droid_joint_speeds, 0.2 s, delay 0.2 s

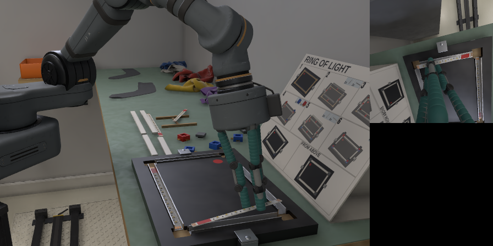R joints 23 73 41 78 -17 52 -2, 135 -576 58, -7 -27 -96, -96 27 0, 21. Torso joints 716. Base. Camera -425 -749 381, 83 47 -30, 50 -87 0

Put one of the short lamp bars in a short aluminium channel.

[0.00, 0.00, 0.03, 0.01, -0.02, -0.01, 0.02, 0.88, 0.000, 0.000, 0.000, 0.00]
